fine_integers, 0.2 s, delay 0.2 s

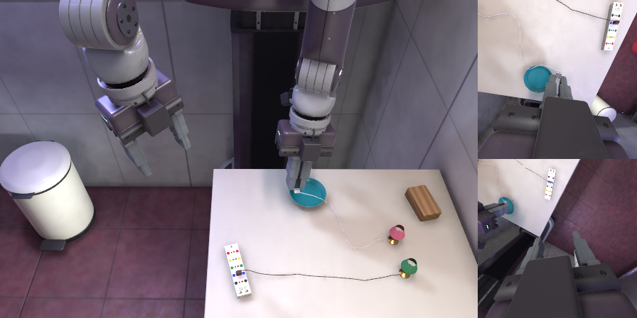R 478 -208 253, -2 15 -99, 64 -76 -13, 60. L 396 12 80, 24 -9 -97, 10 -99 12, 9. Camera 879 -89 703, -65 -1 -76, -1 100 -1
47769,-20797,25280,-28170,-10219,-458,5953,39644,1176,8020,30070,1773,3618,888

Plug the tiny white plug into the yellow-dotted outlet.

48165,-16974,23266,-25921,-13832,-725,4853,41417,-738,9218,30488,1643,7180,18
